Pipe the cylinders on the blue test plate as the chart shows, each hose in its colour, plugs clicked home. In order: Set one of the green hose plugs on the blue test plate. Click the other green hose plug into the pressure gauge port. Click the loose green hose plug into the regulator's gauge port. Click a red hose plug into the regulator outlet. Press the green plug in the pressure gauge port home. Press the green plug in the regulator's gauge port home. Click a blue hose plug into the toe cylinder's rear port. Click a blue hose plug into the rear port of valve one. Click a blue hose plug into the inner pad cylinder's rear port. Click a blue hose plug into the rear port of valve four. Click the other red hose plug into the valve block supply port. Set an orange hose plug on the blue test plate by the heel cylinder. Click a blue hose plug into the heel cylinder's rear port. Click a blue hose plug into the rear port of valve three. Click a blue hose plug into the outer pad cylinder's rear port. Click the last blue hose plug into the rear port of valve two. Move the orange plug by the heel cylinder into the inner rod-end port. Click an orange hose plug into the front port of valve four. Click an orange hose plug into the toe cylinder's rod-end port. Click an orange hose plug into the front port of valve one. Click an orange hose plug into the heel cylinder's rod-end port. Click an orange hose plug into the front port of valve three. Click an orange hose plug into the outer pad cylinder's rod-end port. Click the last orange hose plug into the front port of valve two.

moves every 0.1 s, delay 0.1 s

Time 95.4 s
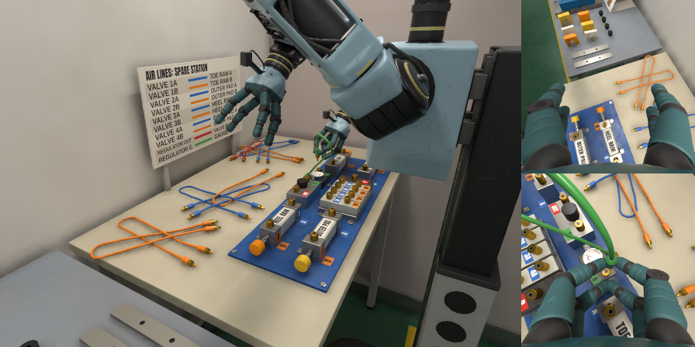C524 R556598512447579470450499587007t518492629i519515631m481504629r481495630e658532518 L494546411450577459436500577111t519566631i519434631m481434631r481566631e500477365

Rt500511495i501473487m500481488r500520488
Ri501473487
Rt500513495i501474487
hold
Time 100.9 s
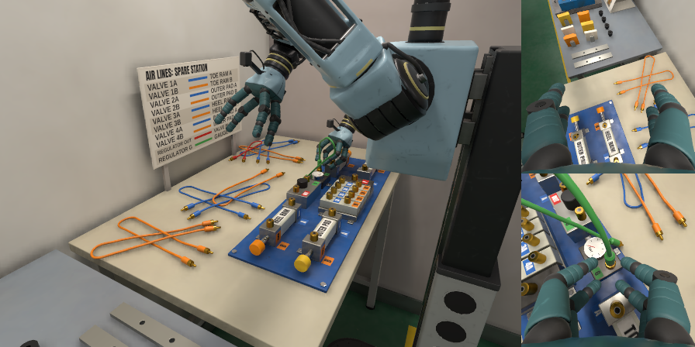C524 R560605513446576465451505587029t518479631i519525631m481521630r481481631e657528519 L494546411450577459436500577111t519566631i519434631m481434631r481566631e500477365

R508437500483511478500m500497501
R503437496480515471500m500493500e490497512
R499440493479517467500
R496443492480519464500
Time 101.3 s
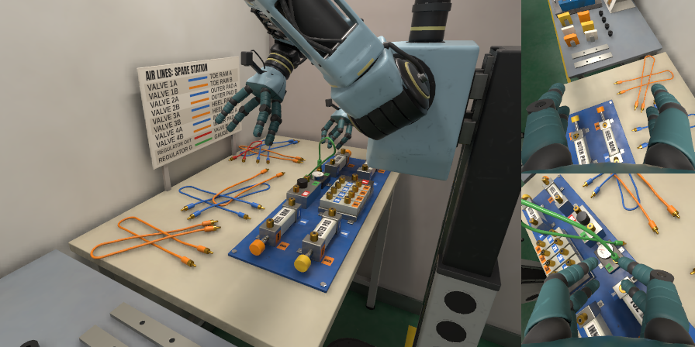C524 R564587514457580458464528589026t518479631i519521631m481525631r481479631e659526517 L494546411450577459436500577111t519566631i519434631m481434631r481566631e500477365

R493445491482519462500
R489448488484519461500
R482453483486520460500
R474462479489520459500
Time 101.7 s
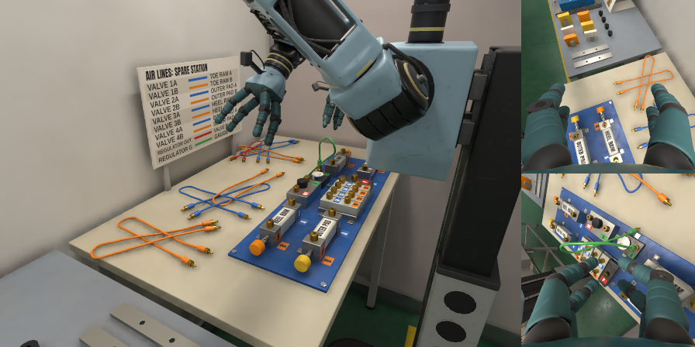C524 R562569511481583447501554584026t518479631i519521631m481522631r481479631e648525527 L494546411450576459436500577111t519566631i519434631m481434631r481566631e500477365

R469480476491519458500
R467499475494519457500e426495522
R471519478497518457500e430499515
R476532483500517458500e435502508
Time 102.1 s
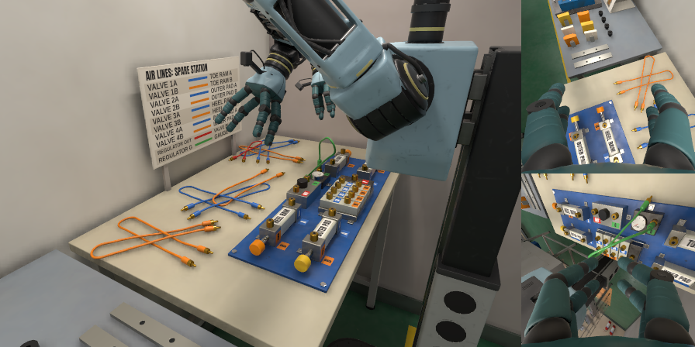C524 R554560505507579439545552572026t518479631i519521631m481522631r481479631e626523537 L494546411450576459436500577111t519566631i519434631m481434631r481566631e500477365

R482542487503516459500e440507504
R486548491505515461500e443512499
R491552494506512467500e451516496
R494551496505509474500e462515495
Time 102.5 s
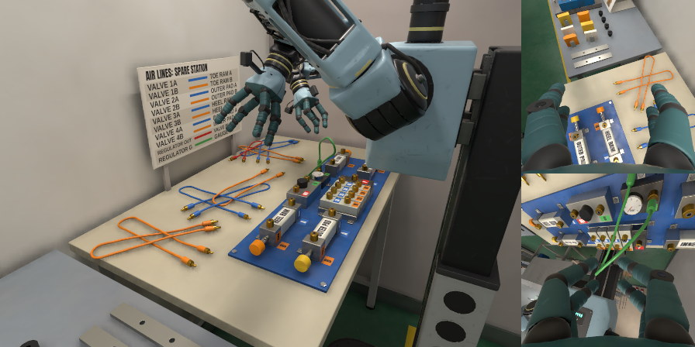C524 R547573500532570436576522561026t518479631i519521631m481522631r481479631e605525539 L494546411450577459437500577111t519566631i519434631m481434631r481566631e500477365

R497542497504505485500e472515495
R499531498e485510497
R500517498e492507498
hold
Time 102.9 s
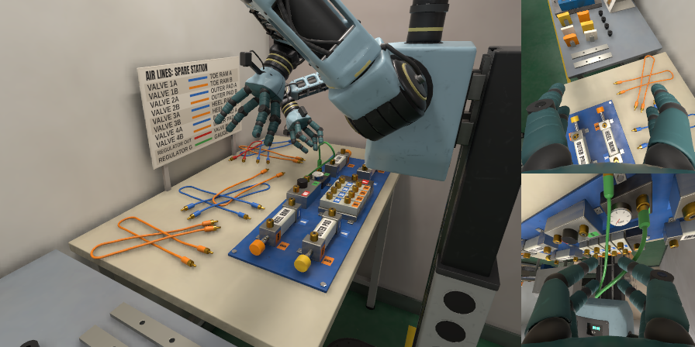C524 R545587499543563436583500556026t518479631i519521631m481521631r481479631e595530537 L494546411450577459437500577111t519566631i519434631m481434631r481566631e500477365

hold
R501500499500500500500
hold
hold
R501502498
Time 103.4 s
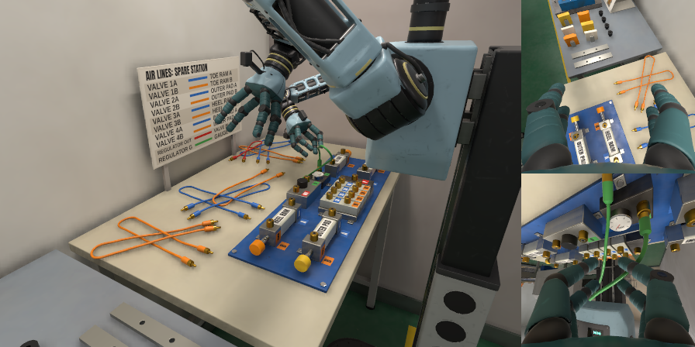C524 R545589499543564436583500556026t518479631i519521631m481521631r481479631e595530537 L494546411450577459436500577111t519566631i519434631m481434631r481566631e500477365

R502504495
R504510491
R507514487
R509519483
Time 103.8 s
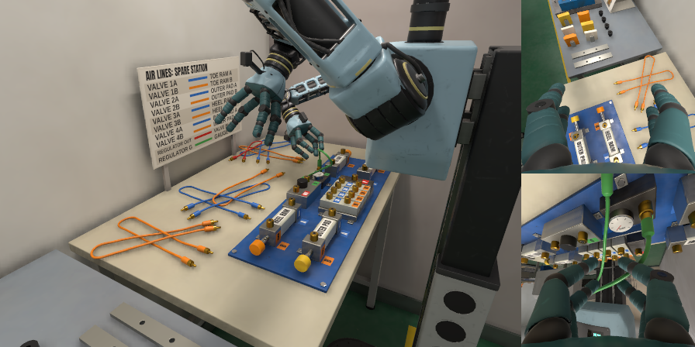C524 R546591498543564436583500556026t518479631i519521631m481521631r481479631e595531537 L494546411450577459436500577111t519566631i519434631m481434631r481566631e500477365

R511520480
R510519482
R509515485
R507510489
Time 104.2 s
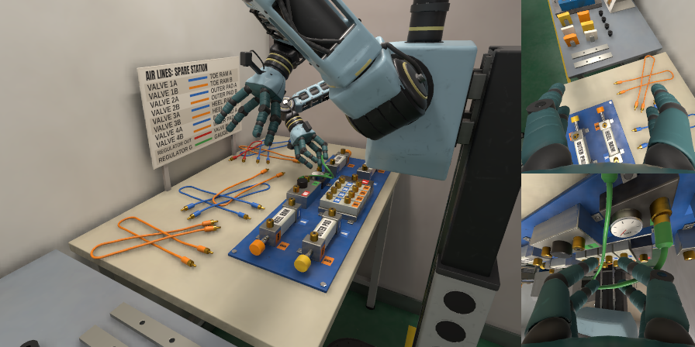C524 R549598492543564436583500556025t518479631i519521631m481522631r481479631e595533537 L494546411450577459436500577111t519566631i519434631m481434631r481566631e500477365

R505506492i500501500m500499500
hold
hold
Ri500499500
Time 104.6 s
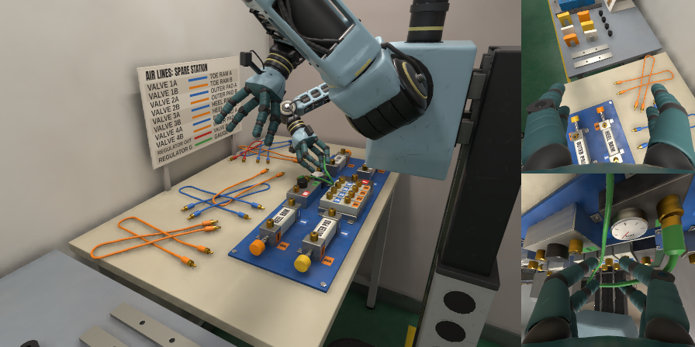C524 R550600490543564436583500556027t518479631i519522631m481522631r481479631e596534537 L494546411450577459436500577111t519566631i519434631m481434631r481566631e500477365

hold
Rm500498500
Ri500498500
R499500497
R495500496i500498500
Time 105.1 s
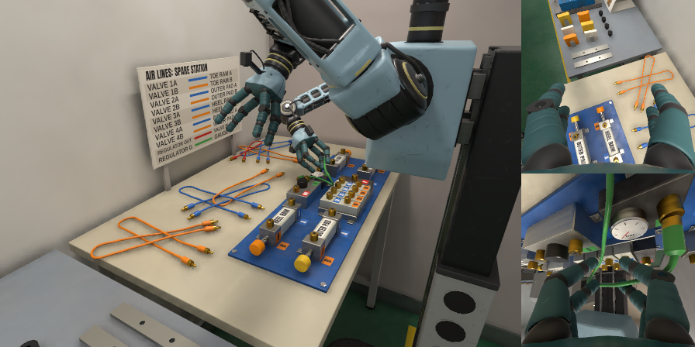C524 R550600490543564436583500556027t518479631i519522631m481521631r481479631e596534537 L494546411450577459436500577111t519566631i519434631m481434631r481566631e500477365

R493500495i500498500
hold
R497500497i500498500
hold
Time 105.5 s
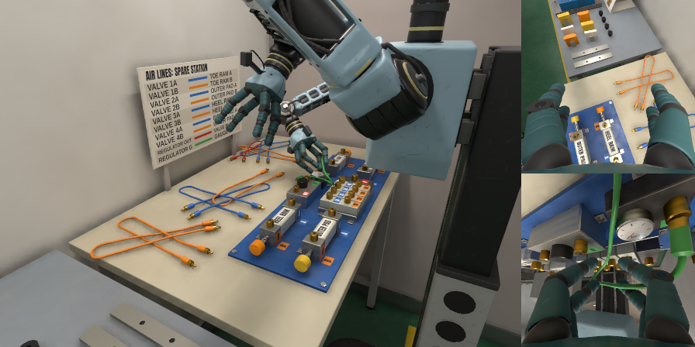C524 R548600489543564436583500556026t518479631i519521631m481521631r481479631e594535537 L494546411450577459436500577111t519566631i519434631m481434631r481566631e500477365

hold
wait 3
R501500500i500501500
hold
hold
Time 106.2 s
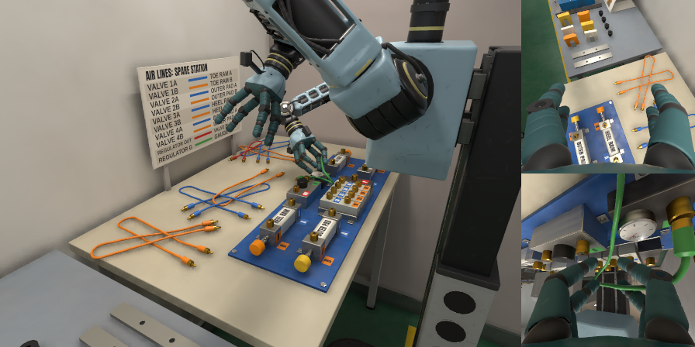C524 R548600489543564436583500556024t518479631i519520631m481521631r481479631e594535537 L494546411450577459436500577111t519566631i519434631m481434631r481566631e500477365

Rm500500499
Ri500501500
hold
hold
R501500496t500505500i500495500m500496500r500505500
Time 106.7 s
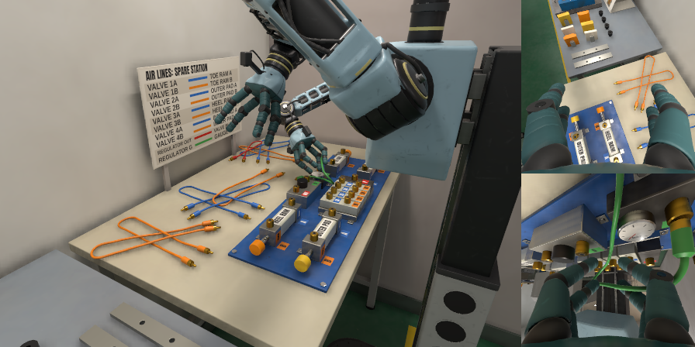C524 R548600489543564436583500556026t518479631i519521631m481521630r481479631e594535537 L494546411450577459436500577111t519566631i519434631m481434631r481566631e500477365

R501501495
R501501495i500495500m500497501
Rt500505500i500495500m500496501r500505500
Rt500505500i500495500m500496500r500505500
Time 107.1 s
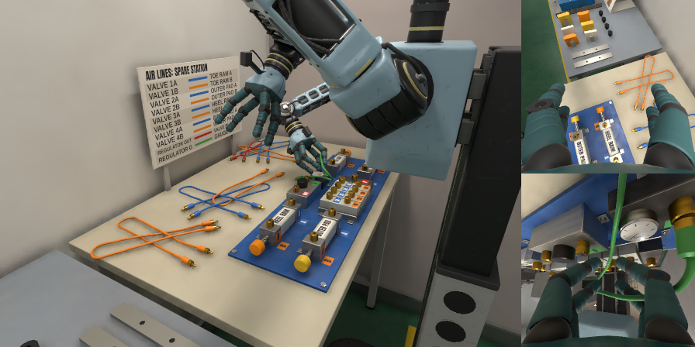C524 R548600489543564436583500556017t518484631i519517631m481518631r481483631e594535536 L494546411450577459436500577111t519566631i519434631m481434631r481566631e500477365

Ri500495500m500495500
Rt500505500i500495500m500495500r500505500
Rt500505500i500495500m500495500r500505500
Rt500505500i500495500m500495500r500505500
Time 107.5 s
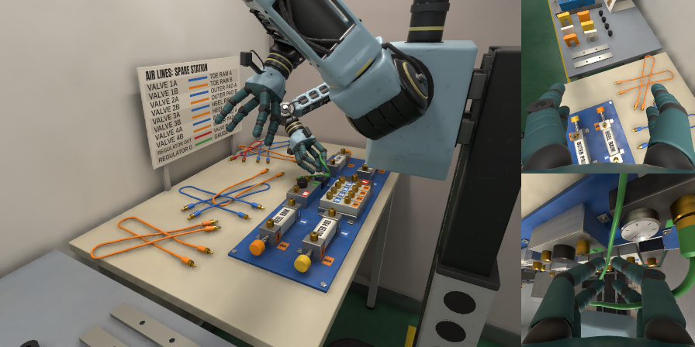C524 R548600488543564436583500556007t518489631i519512631m481513631r481488631e594535536 L494546411450577459436500577111t519566631i519434631m481434631r481566631e500477365

Rt500505500i500495500m500495500r500505500
Rt500505500i500495500m500495500r500505500
Rt500505500i500494500m500495500r500505500
Rt500506500i500493499m500495500r500505500
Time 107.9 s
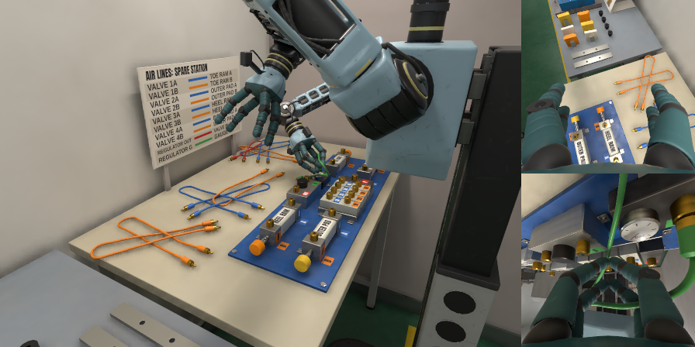C524 R548600488543564436583500556000t518494631i519508632m481508631r481493631e594535536 L494546411450577459436500577111t519566631i519434631m481434631r481566631e500477365

R500499499i500492499m500494500r500506500
R499499499m500493499
R497498500t500508496i500488495m500490496r500509496
R491495503t500519490i500472484m500474485r500525485
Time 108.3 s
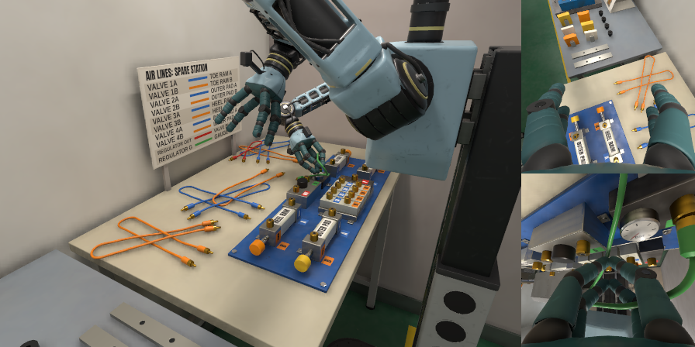C524 R548600488543564436583500556000t518495633i519508634m481507633r481495633e594535536 L494546411450577459436500577111t519566631i519434631m481434631r481566631e500477365

R484493506t500529480i500458467m500460469r500539468
R474495512t500535472i500451452m500454455r500546454
R466499516r500545455
R468503517
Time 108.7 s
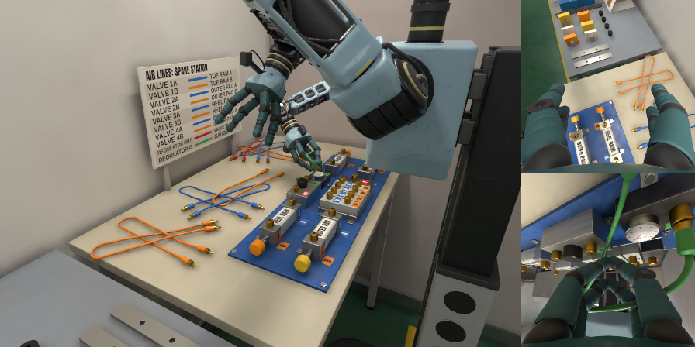C524 R543599490543564436583500556000t518498632i519507634m481506632r481496632e590535536 L494546411450577459436500577111t519566631i519434631m481434631r481566631e500477365

R475504515e476501490
R486503512
R494501509
R498500506
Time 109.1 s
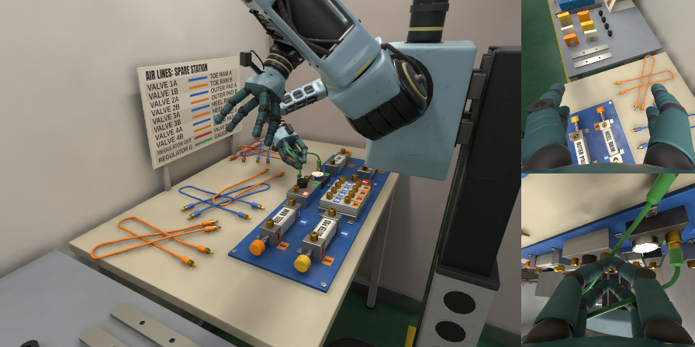C524 R534600496543563435583500555000t518499631i519507634m481505632r481496632e582536532 L494546411450577459436500577111t519566631i519434631m481434631r481566631e500477365

hold
hold
hold
hold
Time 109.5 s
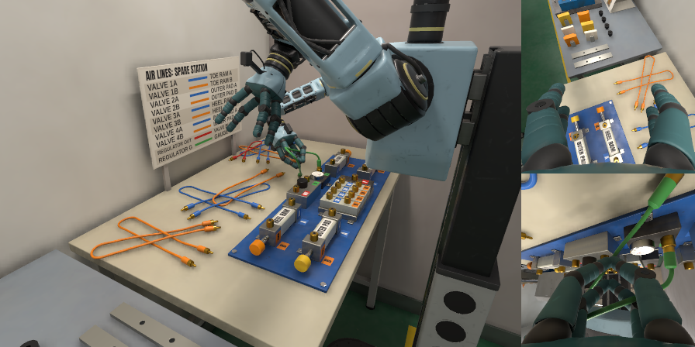C524 R533600498543564436583500555000t518499631i519507634m481505632r481496632e581536532 L494546411450577459436500577111t519566631i519434631m481434631r481566631e500477365

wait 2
Rt500530477i500454457m500457460r500542460
Rt500514489i500471478m500474480r500525480
Rt500491498i500500494m500502496r500496496
Rt500481500i500514498m500515499r500483499
Rm500517500r500481500
Rm500518500
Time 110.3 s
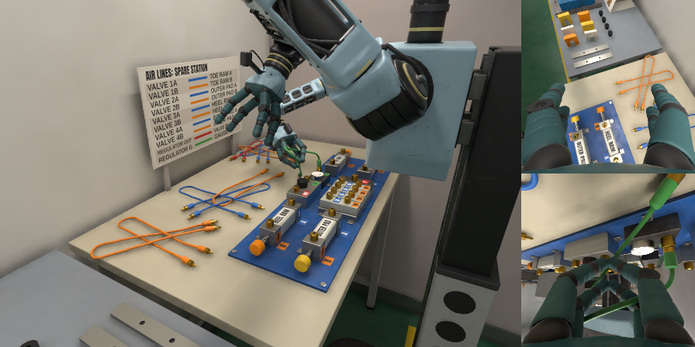C524 R533600498543564436583500555001t518491630i519508630m481508630r481492629e581536532 L494546411450577459436500577111t519566631i519434631m481434631r481566631e500477365

Rm500514500r500489501
Rr500493500
hold
hold
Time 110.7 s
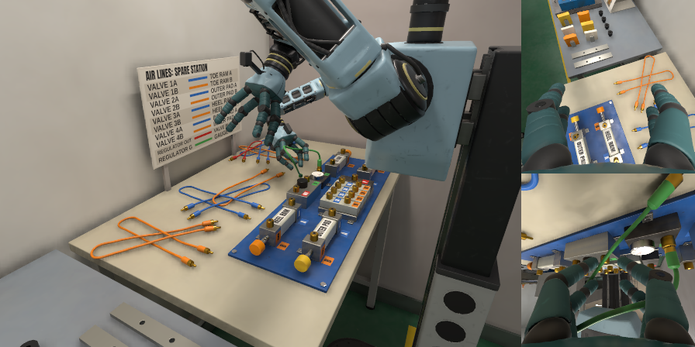C524 R533600498543564436583500556025t518479631i519520631m481526630r481476631e581536532 L494546411450577459436500577111t519566631i519434631m481434631r481566631e500477365

Rm500500501r500499501
Rm500499501r500501501
Rm500497501r500502501
R501498500m500497500r500503500
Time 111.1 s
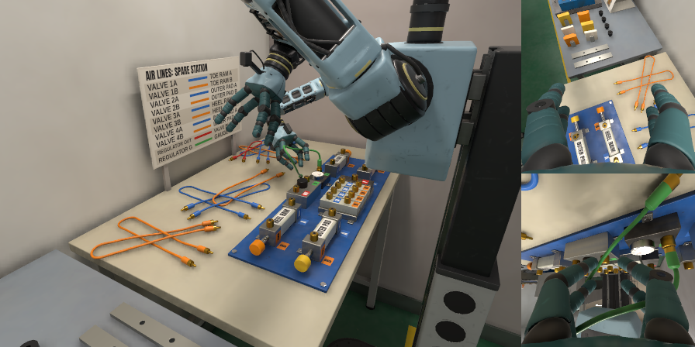C524 R533600498543564436583500556026t518479631i519521631m481527631r481474631e581536532 L494546411450577459436500577111t519566631i519434631m481434631r481566631e500477365

R500493502m500496500r500503500
R498485505r500503500
R495475508m500497500r500503500
R492465512m500497500
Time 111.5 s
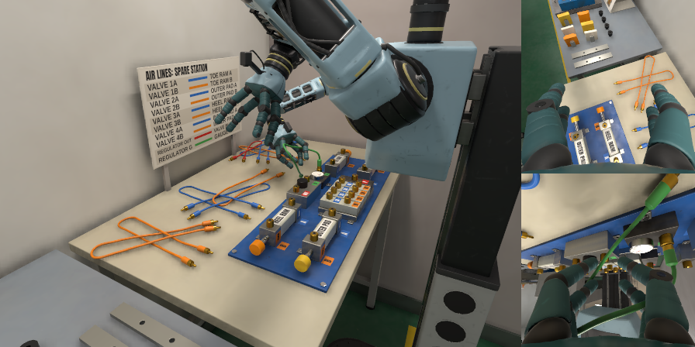C524 R533598499543564436583500555026t518479631i519521631m481523631r481477631e581535532 L494546411450577459436500577111t519566631i519434631m481434631r481566631e500477365

R491462513
R492467512
R495477508
hold
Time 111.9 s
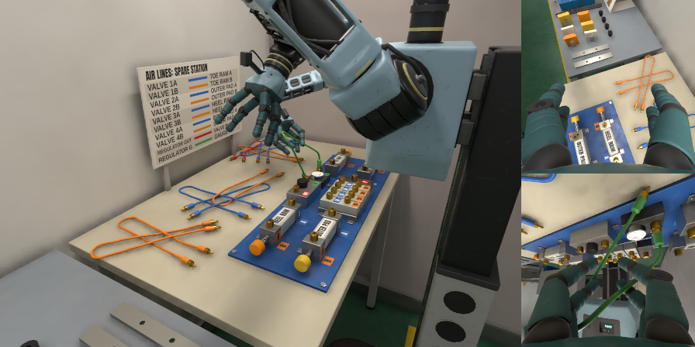C524 R530587503542564436583500555026t518479631i519521631m481521631r481479631e581531533 L494546411450577459436500577111t519566631i519434631m481434631r481566631e500477365

Rm500501500
hold
hold
R492500501506500504500
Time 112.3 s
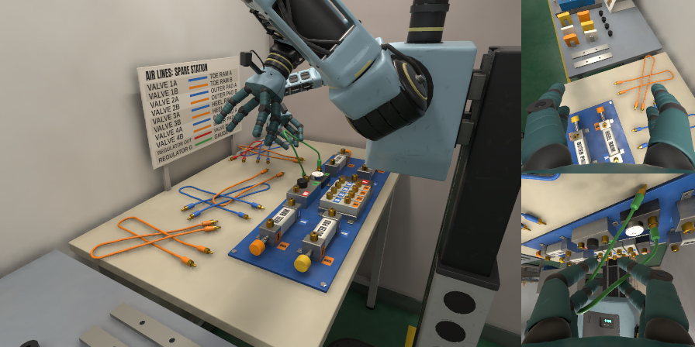C524 R529584504543564436583500556026t518479631i519521631m481521631r481479631e580530532 L494546411450577459436500577111t519566631i519434631m481434631r481566631e500477365

R483501502513500508500
R476501504518500512500
R475502503520500513500
R480505501523500516500
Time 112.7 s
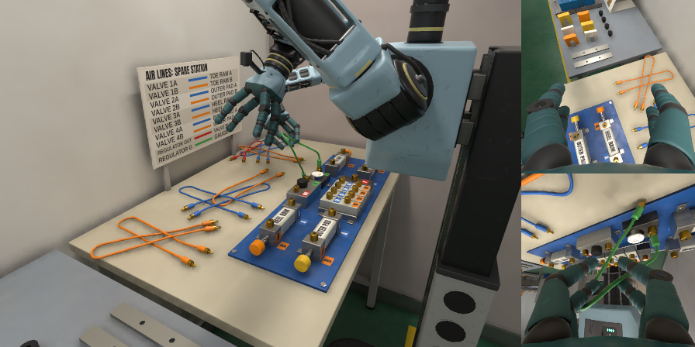C524 R525585505538573443583500556026t518479631i519521631m481522631r481479631e579528532 L494546411450577459436500577111t519566631i519434631m481434631r481566631e500477365

R486509499526500518500
R490511498528500519500m500499500e514483506
R492512497529500520500e513481505
R492513497529500520500m500498499e509484503
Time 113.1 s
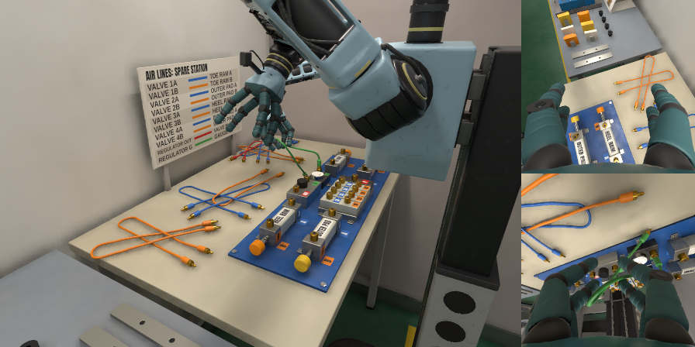C524 R519588506523591467583499556026t518479631i519521631m481522631r481479631e581523533 L494546411450577459436500577111t519566631i519434631m481434631r481566631e500477365

R492511497528500520500
R494500497523500517500
R496486498517500513500
R498476499512500509500m500499500
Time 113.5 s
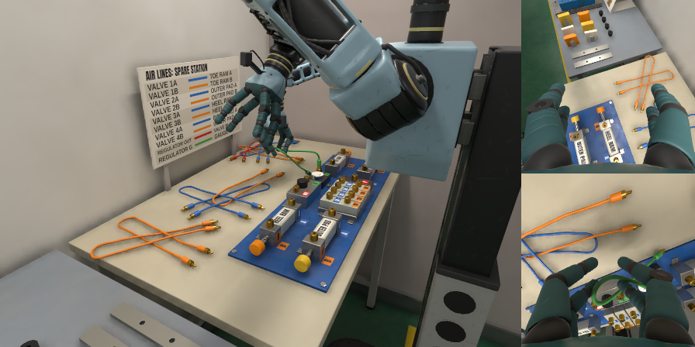C524 R516592506502600498583499555026t518479631i519521631m481521631r481479631e584518534 L494546411450577459436500577111t519566631i519434631m481434631r481566631e500477365

R499472500510500507500
R501470500507500504500m500500501
R504469501
R506468502m500501500
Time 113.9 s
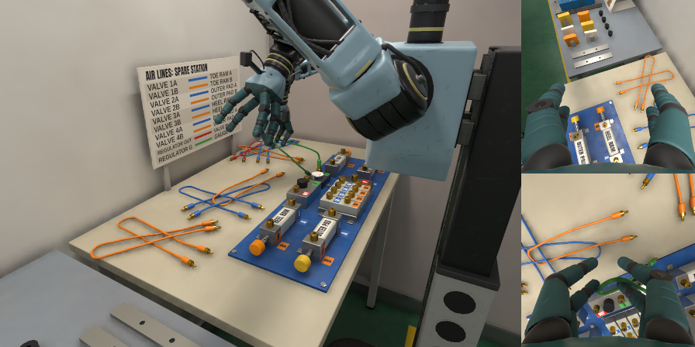C524 R515584507493599511583500555026t518479631i519521631m481520631r481479631e586514534 L494546411450577459436500577111t519566631i519434631m481434631r481566631e500477365

R507468503
R507467503
R506468502
R505477501
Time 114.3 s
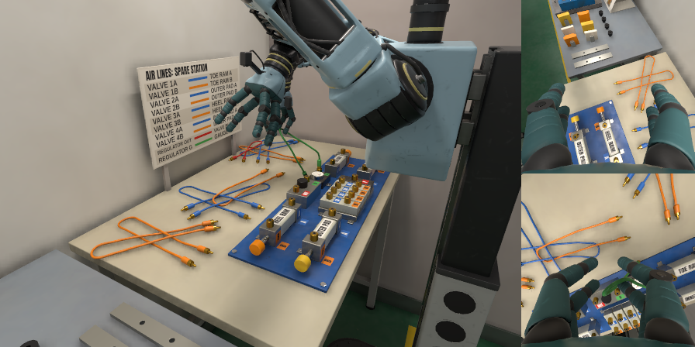C524 R516573508492599512583500555026t518479631i519521631m481521631r481479631e589510535 L494546411450577459436500577111t519566631i519434631m481434631r481566631e500477365

hold
Rm500498500
hold
Rm500497500
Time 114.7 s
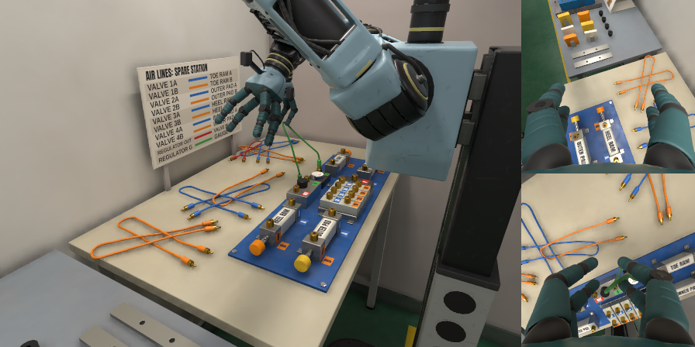C524 R518567508492599512583500555026t518479631i519521631m481523631r481479631e591509535 L494546411450577459436500577111t519566631i519434631m481434631r481566631e500477365

hold
hold
R498500500500504500500m500497499
R494502500500509499500
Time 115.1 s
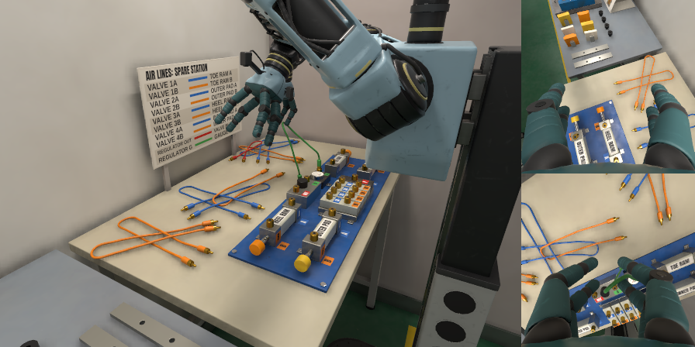C524 R517567508492599512583500555026t518479631i519521631m481522632r481479631e591509535 L494546411450577459436500577111t519566631i519434631m481434631r481566631e500477365

R487504501499518498500
R482506502499527498500e474497490
R477509503499537497500e469497487
R476512503500544496500
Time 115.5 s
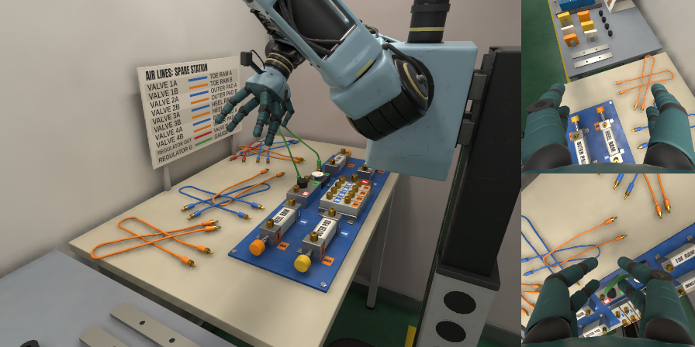C524 R514569509496599512591499540026t518479631i519521631m481522631r481479631e586509533 L494546411450577459436500577111t519566631i519434631m481434631r481566631e500477365

R479515502501548496500m500499500
R482518501502549496500m500501500
R487519500504550496500
R490520500505550495500
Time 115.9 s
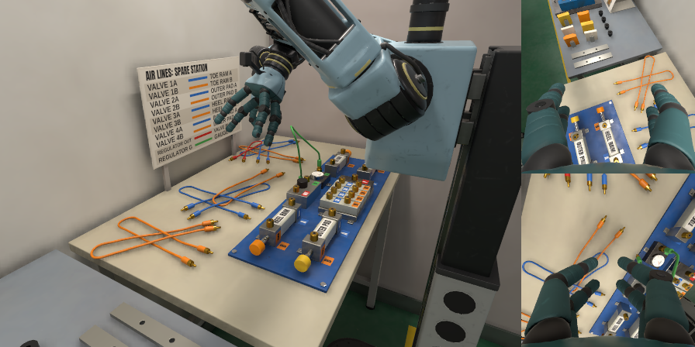C524 R507574510508599511599494489026t518479631i519521631m481520631r481479631e575509528 L494546411450577459436500577111t519566631i519434631m481434631r481566631e500477365

R493520501507550495500
R496520501508549495500
R498519501510549495500
R501519501512549495500
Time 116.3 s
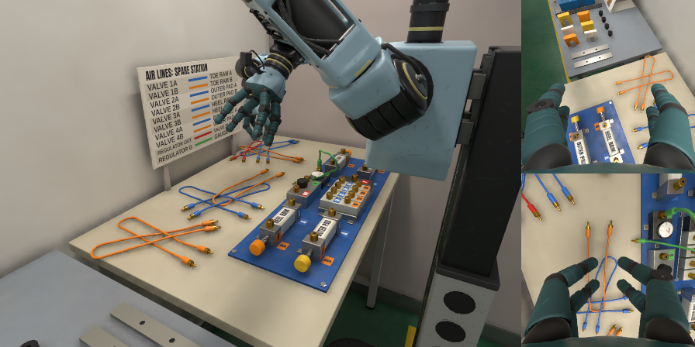C524 R504580510520598509577490437026t518479631i519521631m481521631r481479631e566513523 L494546411450577459436500577111t519566631i519434631m481434631r481566631e500477365

R503518502513548494500
R505518502514548494500
R508517502516547494500
R510517501517547494500e487509488
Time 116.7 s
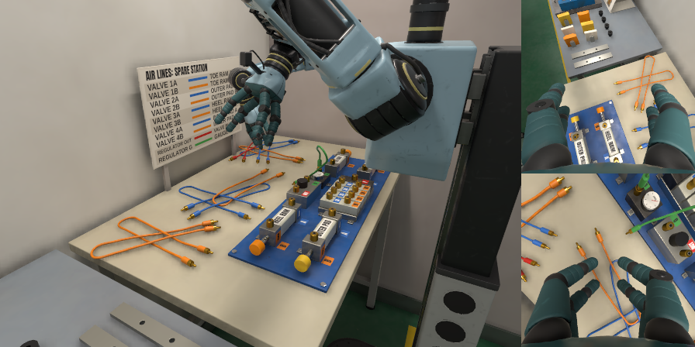C524 R504587511532594508531498405026t518479631i519521631m481521631r481479631e561517519 L494546411450577459436500577111t519566631i519434631m481434631r481566631e500477365

R513517500519546494500
R516516500520546493500
R519516499521545493500
R523517496521542493500
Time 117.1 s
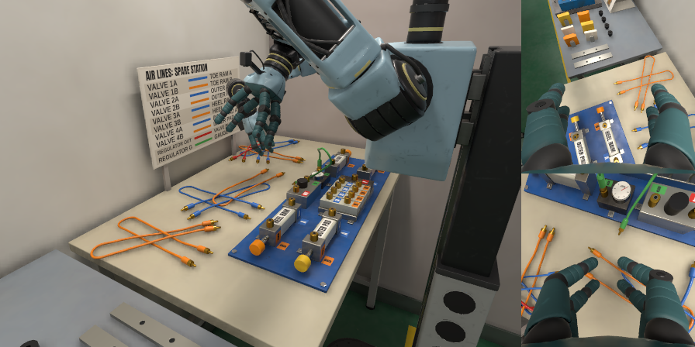C524 R508592511543590507479518404026t518479631i519521631m481521631r481479631e558519516 L494546411450577459436500577111t519566631i519434631m481434631r481566631e500477365

R532520490516531495500
R539523485510519497500
R539521484
R532516486
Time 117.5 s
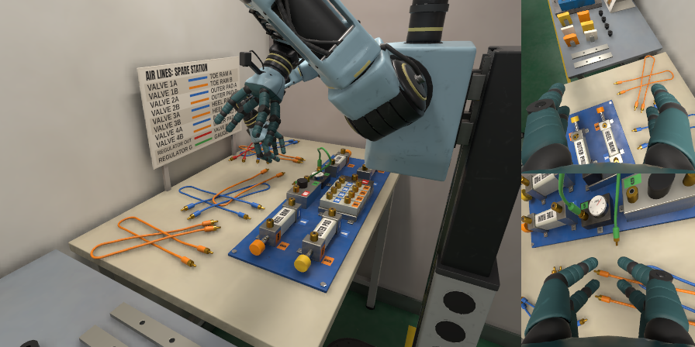C524 R517599509551586506446537424026t518479631i519521631m481521631r481479631e559521517 L494546410450577459436500577111t519566631i519434631m481434631r481566631e500477365

R521510490
R512506494
hold
R503501498
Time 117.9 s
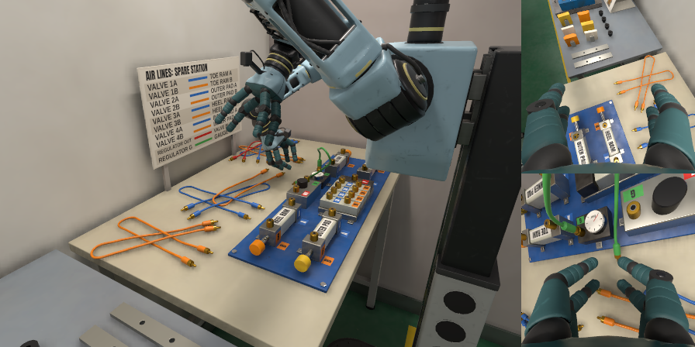C524 R526604505551586506444539426026t518479631i519521631m481521631r481479631e563521521 L494546411450577459436500577111t519566631i519434631m481434631r481566631e500477365

hold
R502499499
hold
hold
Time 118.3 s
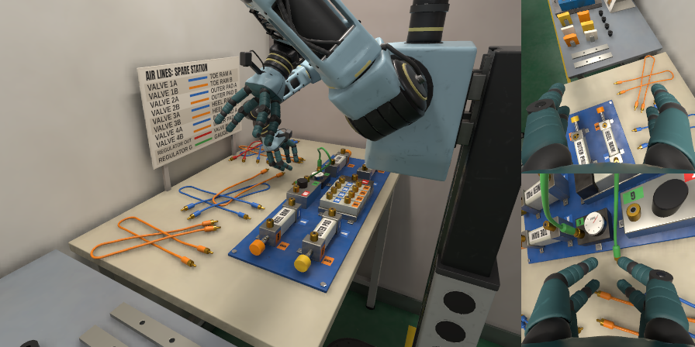C524 R526604505552585506444538426026t518479631i519521631m481521631r481479631e563521521 L494546411450577459436500577111t519566631i519434631m481434631r481566631e500477365

R501501499500499501500
R502504498501498502500
R503508496502496503500
R504511494502494505500
R505514492502492508500
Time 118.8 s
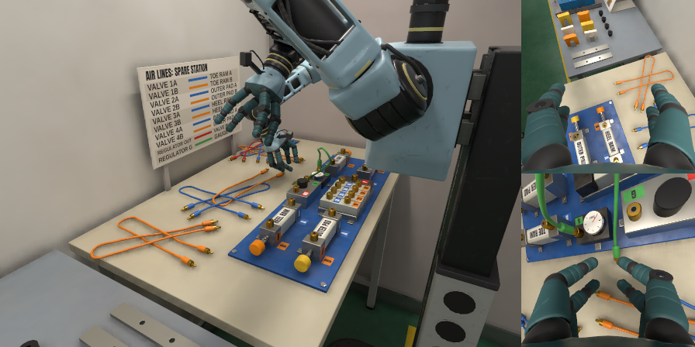C524 R527605505550586507445538426026t518479631i519521631m481521631r481479631e563521522 L494546411450577459436500577111t519566631i519434631m481434631r481566631e500477365

R506516492502490510500
R507517493503489511500
R507517495503489510500
R507515497502491509500
